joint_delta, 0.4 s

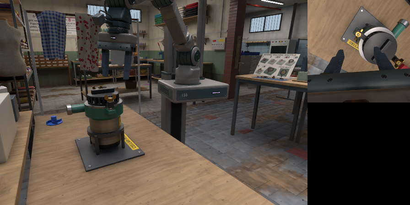R joints 56 40 18 73 -17 65 0, 490 -458 283, 2 -11 -99, -59 -80 8, 64. Torso joints 532. Base. Camera 1102 -508 355, -93 26 -27, 28 96 -1

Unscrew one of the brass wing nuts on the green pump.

R486606473295547643580500
